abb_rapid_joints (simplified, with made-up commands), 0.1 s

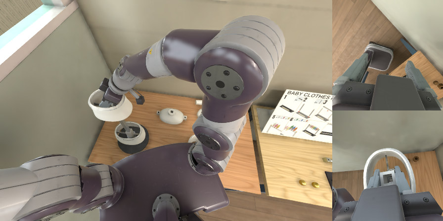R joints -38 14 -14 129 -125 -25 103, 352 136 475, 22 61 -76, 94 -35 -1, 35. L joints 98 0 27 127 -1 24 1, 22 447 309, -1 4 -100, 99 14 -1, 94. Torso joints 751. Base. Camera 5 -16 910, 48 -13 -87, -27 -96 0
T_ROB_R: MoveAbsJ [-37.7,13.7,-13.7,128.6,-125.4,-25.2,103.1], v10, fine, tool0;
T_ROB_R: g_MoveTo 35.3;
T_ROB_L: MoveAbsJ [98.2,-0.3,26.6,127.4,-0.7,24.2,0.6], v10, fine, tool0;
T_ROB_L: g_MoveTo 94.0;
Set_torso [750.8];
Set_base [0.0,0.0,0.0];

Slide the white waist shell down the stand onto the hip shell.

T_ROB_R: MoveAbsJ [-37.6,14.8,-12.3,129.9,-118.6,-23.2,95.7], v100, fine, tool0;
T_ROB_R: g_MoveTo 25.6;
T_ROB_L: MoveAbsJ [98.2,-0.3,26.6,127.4,-0.8,24.1,0.6], v10, fine, tool0;
Set_base [-0.1,0.3,0.0];
